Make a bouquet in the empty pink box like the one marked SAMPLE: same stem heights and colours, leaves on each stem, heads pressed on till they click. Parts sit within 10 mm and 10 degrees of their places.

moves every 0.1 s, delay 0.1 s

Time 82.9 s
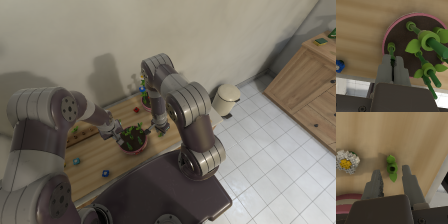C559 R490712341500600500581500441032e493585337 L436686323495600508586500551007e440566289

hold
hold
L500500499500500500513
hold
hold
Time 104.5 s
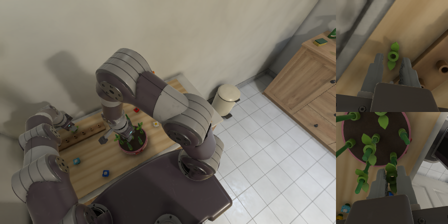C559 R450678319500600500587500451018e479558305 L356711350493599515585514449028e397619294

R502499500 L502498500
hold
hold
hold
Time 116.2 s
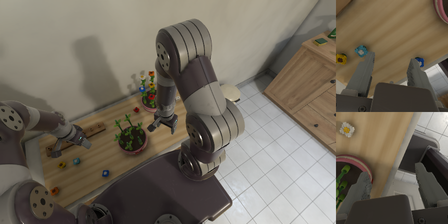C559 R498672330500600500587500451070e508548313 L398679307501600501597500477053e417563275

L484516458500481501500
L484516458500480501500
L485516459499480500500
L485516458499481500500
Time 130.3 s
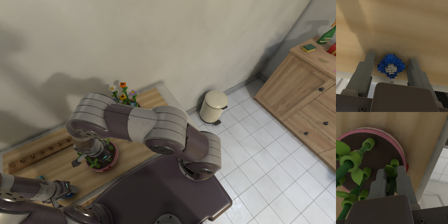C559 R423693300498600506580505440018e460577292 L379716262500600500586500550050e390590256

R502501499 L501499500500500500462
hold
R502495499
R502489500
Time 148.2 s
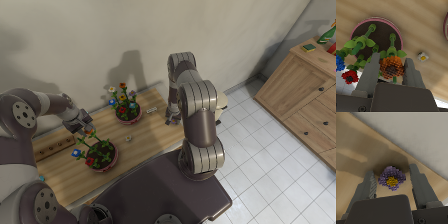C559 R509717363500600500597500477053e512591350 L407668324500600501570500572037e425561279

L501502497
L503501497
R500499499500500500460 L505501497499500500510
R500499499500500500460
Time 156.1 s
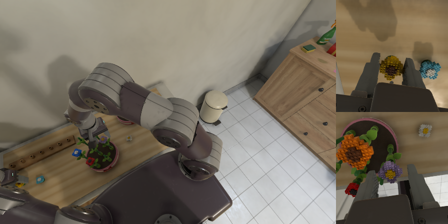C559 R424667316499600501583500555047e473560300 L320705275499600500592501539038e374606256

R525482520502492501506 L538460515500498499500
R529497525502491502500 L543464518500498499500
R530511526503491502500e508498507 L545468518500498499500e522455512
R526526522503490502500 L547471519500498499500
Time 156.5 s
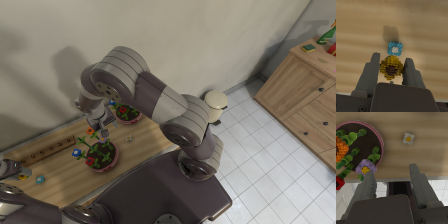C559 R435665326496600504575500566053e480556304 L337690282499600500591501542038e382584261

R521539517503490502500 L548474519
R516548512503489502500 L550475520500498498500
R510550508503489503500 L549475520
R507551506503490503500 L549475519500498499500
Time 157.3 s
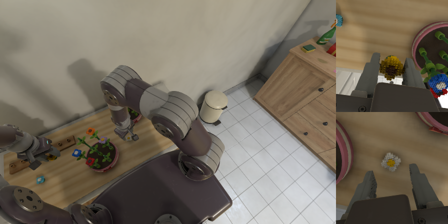C559 R442705333487599508553500585053e469582317 L377670298499600500588501548038e410559267

R501520499501496502500e502522500 L551478521e532482503
R501508499e503511498 L553481520500498499500e532486503
R501502499e501504499 L552486520e528490504
Re499501500 L545498518500498499500e521498507
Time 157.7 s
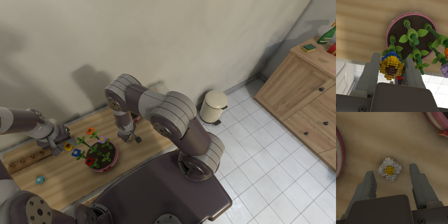C559 R442709333485598509550500587053e470587317 L399661306499600500587501550038e423551268

L535509514
L520515508
L509515504501499499500
L503509501
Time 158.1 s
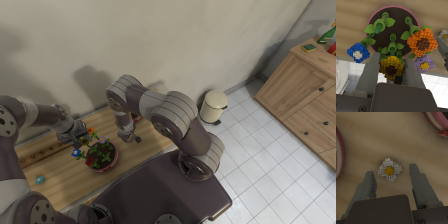C559 R442710333485598509550500587053e471587316 L408667310500600499586500552038e426554272

hold
hold
hold
hold
hold
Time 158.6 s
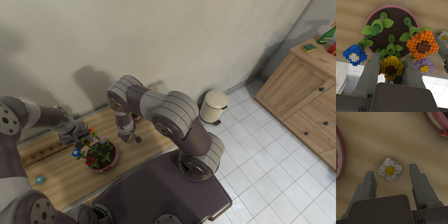C559 R442710333485598509549500587053e471587316 L408667310500600500586500552038e426554272

R500499499e495499503 Le500500500
hold
R500500500 L501500499
R500500500
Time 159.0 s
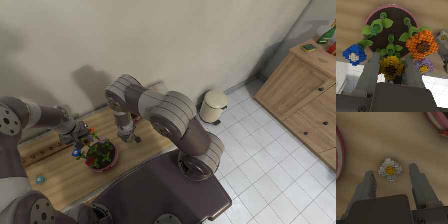C559 R442710333485598509549500587053e470588317 L408668310500600500586500552038e426555272

hold
hold
R500504498 L503503497
R498509497 L504507494
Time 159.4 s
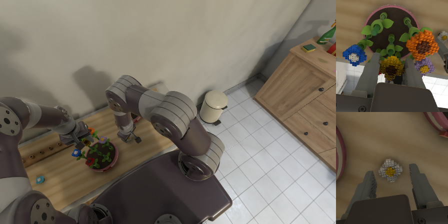C559 R441711333485598509550500587053e470589317 L409669310500600500586500552038e426555272

R498512498 L503507494
R498512500 L502506496
R499509501 L502506498
R500505500 L502506499
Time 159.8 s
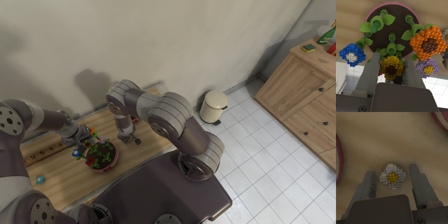C559 R440716333485599508550500587053e469593317 L409672308500600500586500552038e426557273

L502506499
R501500499 L501507499
L501508499
L501509499
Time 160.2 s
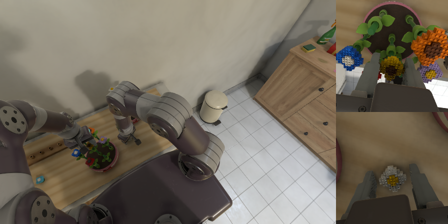C559 R440717333485598509550500587053e468594317 L409675308500600500586500552038e425559275

L501510499
L501509499
L501509499
hold
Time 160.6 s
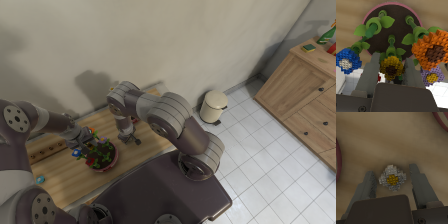C559 R440717333485598509550500587053e468594317 L409677309500600500586500552038e424560276

hold
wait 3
L501505497
R500499500500500500460 L501501497500500500510
R500499500500500500460 L500501498
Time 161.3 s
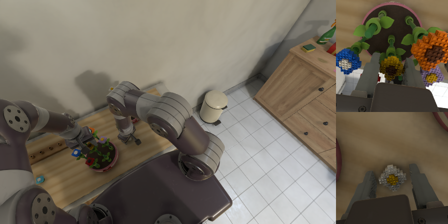C559 R440717333485598509550500587051e468594317 L409676308500600500586500552038e424559276

R500499500500500500462
hold
R501498499 L502497499
R501493499 L502491499
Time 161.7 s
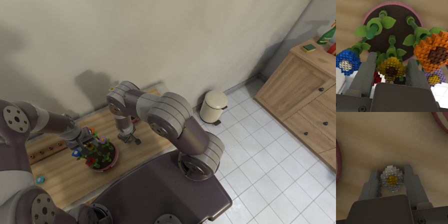C559 R440717333485598508550500587037e469594317 L410677308500600500586500552048e425559275

R501485499500501500500 L500484499
R500474500500503500500 L496475498500498500500
R500466499500504500500 L493467496500494500500
R500458499500506499500 L483469492500492500500
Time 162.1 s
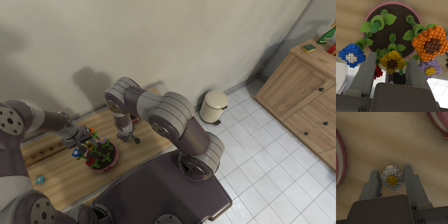C559 R440709333485598509552501585037e469584316 L408669307500600500584500554048e426553270

R500452499500507499500 L471479486499492500506
R497447499501508499500 L460493482499491500500
R495446498500508500500 L454507480500490500500
R493447497500508500500 L451517479500489500500
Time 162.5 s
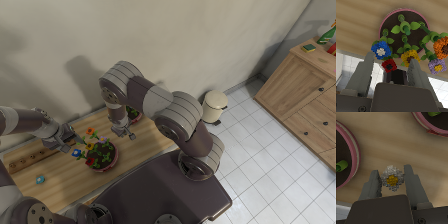C559 R439688333486598511560500580037e475567311 L394662302500600500577499564054e419552265

R490447496500508499500 L451523479499489501500
R487448495500508499500 L453526480499489501500
R483449492499508500500 L454527480500489501500
R475456489499508500500 L455528480500489501500
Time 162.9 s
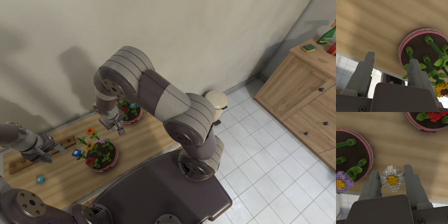C559 R434665331487598513569500572037e482554303 L374672294501600500565499576054e404562265

R467464486500508500500 L455529479500489502500
R460479484500508500500 L455530480500489502500
R455494482500508500500 L456531481500489501500
R453505481500508500500 L459533482499489501500
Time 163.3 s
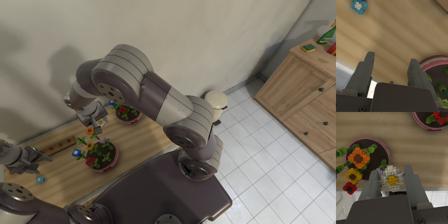C559 R419653325490599514578499563037e476556299 L354684286501600500552499585054e389575263

R452509481500508501500 L460536483499489502500
R457510482500507502500 L466539484500489502500
R465509485500505501500 L474541487500490501500
R476508489500504501500 L484536492500492501500
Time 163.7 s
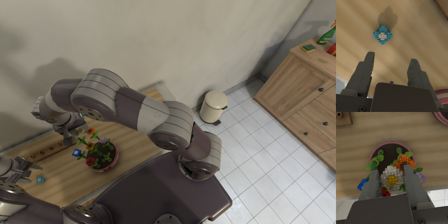C559 R400657317492599515584499554037e464568295 L339700280501600500538500593054e379593261

R488507494 L493525496500495502500
R497504498 L499514498
hold
L502500500
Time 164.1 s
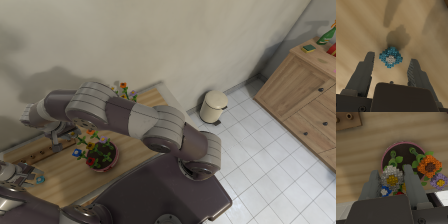C559 R395659315491598515586500552037e461571295 L335710278500600500532500595054e377600260

hold
hold
R501503499 L501502499
R502509499 L501507498
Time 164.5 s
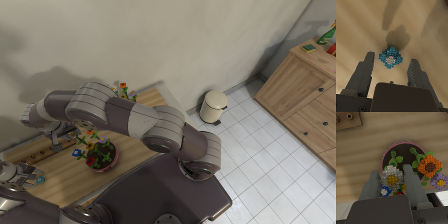C559 R395660315491598515586500552037e461572295 L335710278500600500532500595054e377600261

R502511499 L501511498500499500500
R502509499 L502512499
R501507499 L501510500
R502507499 L501506500
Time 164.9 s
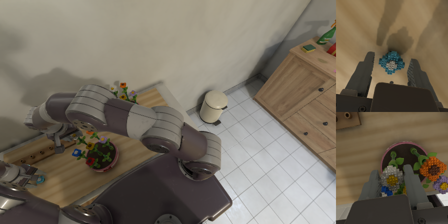C559 R395664314491598515586500552037e460574295 L335715278500600500531500595054e376605261

R502508500 L501502500
R502509500 L502500500
R502510500
R502512500
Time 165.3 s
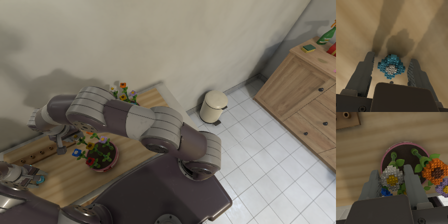C559 R394667315491598515586500552037e459575295 L335717278500600500531500595054e376606261

R502510500
hold
R503511500
R503511500
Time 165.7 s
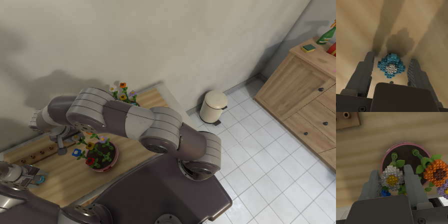C559 R393667315490598516586500552037e458576296 L335717278500600500531500595054e375606261

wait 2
R504506500
R504502500499501499510 L500499500500500500460
L501499500500500500460
R502501500 L501499500500500500460
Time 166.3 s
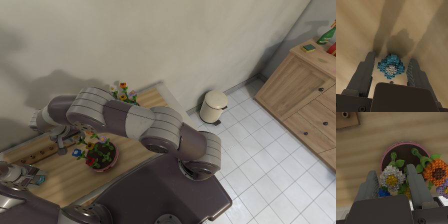C559 R395668314491599515586500551047e459576295 L335717278500600500531500595038e376606261

L502498499500500500490
R502496499 L502497499500500500490
R502491499 L502492499500500500490
R502484500 L503484500500501500500
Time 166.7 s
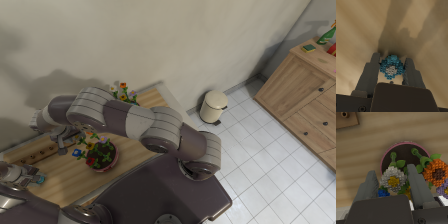C559 R395667314491599515586500551047e459575295 L335716278500600500531500595038e376605261

R506471503499500499500 L510471501500504500500
R513461506498500499500 L520462501500507500500
R524462514497500499500 L532460501500509500500
R535471521497500498523 L542463502500510499500
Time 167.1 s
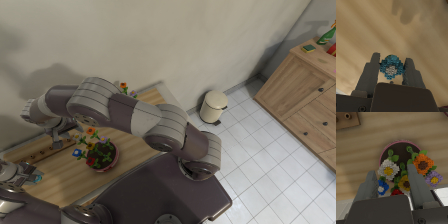C559 R400653318492599512586500551047e466565297 L343702278499600500540500592038e382589261

R543484526497500497500 L548468503500510499500
R547494529496500497500 L551472503500510499500
R548503530496500498500 L552476503500510499500
R548508530497500498500 L553478503500510499500
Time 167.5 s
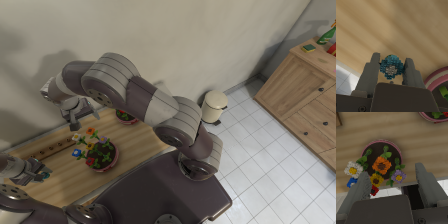C559 R418649330495600507586501551070e476557303 L363690279499600500553500585038e394572261

R548511529497500497500 L554480503499510499500
R547512528497500497500 L554481503499510499500
R545513527497500498500 L554481504500510499500
R540512525497500498500 L555481505500510498500
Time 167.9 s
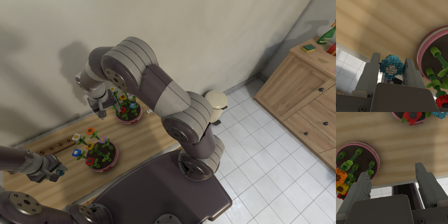C559 R437655342498600502586501551070e484554311 L385682280499600500565501576038e408561262

R530508518 L554481506500510498500
R520505512 L554481508500510499500
R511502505500500499500 L554482513500510499500
L551484518500510499500
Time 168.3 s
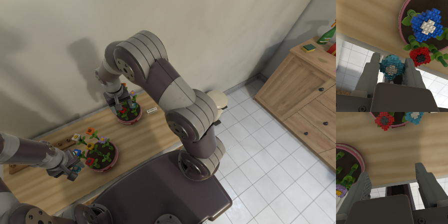C559 R446657348499600500586501551070e487555314 L407674284498600500575501566038e424552262

L541488525500509498500
R500500500 L529494531500508498500
L518503534501507498500
L512510533501507499500
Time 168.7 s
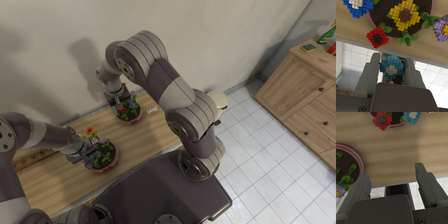C559 R446657348500600500586500551070e487555315 L420671296500600499583501556038e431552267

L507514523501505500500
L504514510501503500500
L502508502
hold
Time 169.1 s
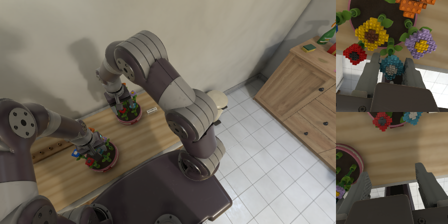C559 R446657348500600500586500551070e487555314 L422677302500600500586500552038e431557273

L501500499500501500500
hold
hold
L500499500
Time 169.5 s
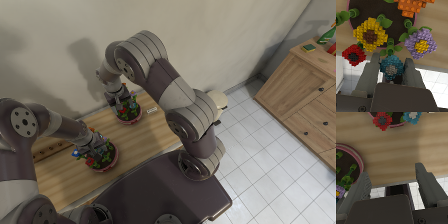C559 R446657348500600500586500551070e487555314 L422677302500600500586500551038e431557274

hold
L501501497
L503506494
L504508493
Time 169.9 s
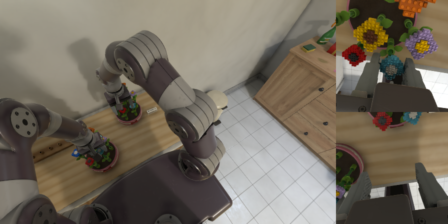C559 R446657348500600500586500551070e487555314 L422678301500600500586500551038e431557274

L503507494
L502505496
L501506497
L501507499
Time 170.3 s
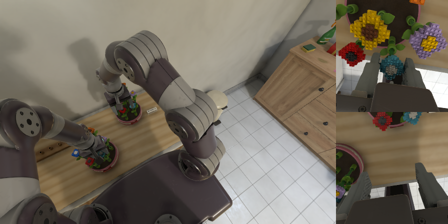C559 R446657348500600500586500551070e487555314 L423681300500600500586500551038e431559276

L501507500
L501508500
L501509499
L501509499
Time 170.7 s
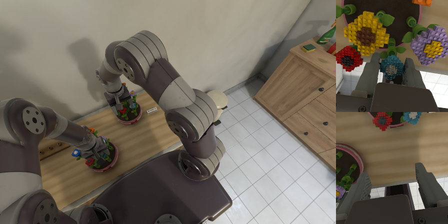C559 R446657348500600500586500551070e487555315 L423684300500600500586500551038e430562278

L500509498
L500508498
L501509498
L501509498
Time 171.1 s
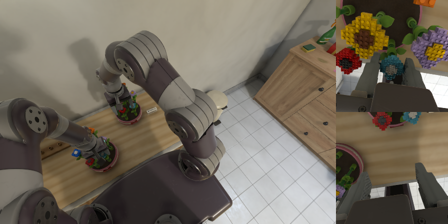C559 R445657348500600500586500551070e486555315 L423685301500600500586500551038e429563279

hold
hold
hold
L500505498
L500501498500500500510
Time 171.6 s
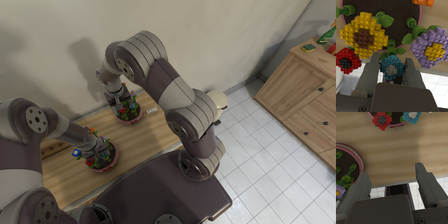C559 R445657348500600500586500551070e486555315 L423685301500600500586500551038e429562279

L500501498
hold
hold
L502497499
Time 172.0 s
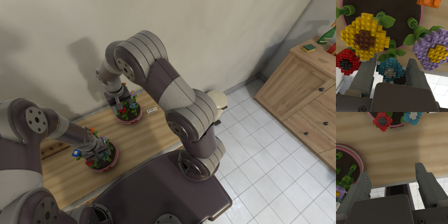C559 R446657348500600500586500551070e487555314 L423686300500600500586500551048e430562278

L501491499
L500484499
L496471496
L489461493
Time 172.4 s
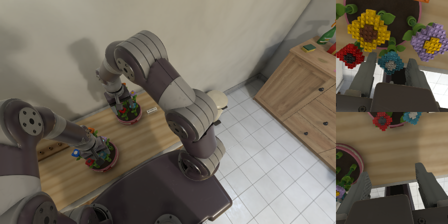C559 R446657348500600500586500551070e487555314 L422679299500600500586500551048e431557273

L478463485
L466471478499500500523
L458483474
L454494471
